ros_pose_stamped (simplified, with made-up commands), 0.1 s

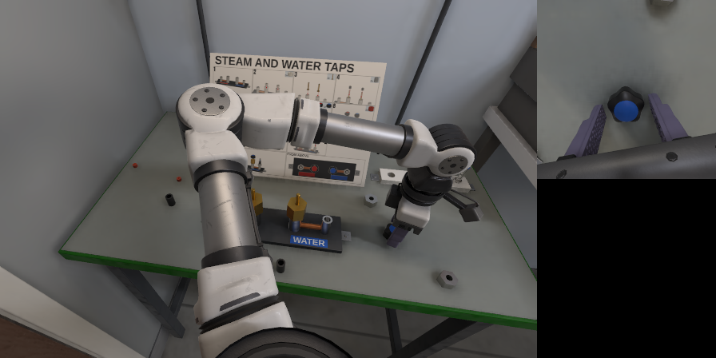R 607 -214 26, 0 0 -100, -95 30 0, 54. Base. Head 8 46. Camera 250 12 514, 69 10 -72, 15 -99 0
pose: {position: {x: 0.6065, y: -0.2141, z: 0.0256}, orientation: {x: 0.590, y: -0.807, z: -0.001, w: 0.000}}
gripper: {position: 0.0543}
base: {forward: 0.0000, left: 0.0000, turn_left: 0.000}
head: {pan: 0.148, tilt: 0.801}

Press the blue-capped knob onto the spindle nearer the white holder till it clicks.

pose: {position: {x: 0.6065, y: -0.2141, z: 0.0166}, orientation: {x: 0.590, y: -0.808, z: 0.000, w: 0.000}}
base: {forward: 0.0000, left: 0.0001, turn_left: 0.000}
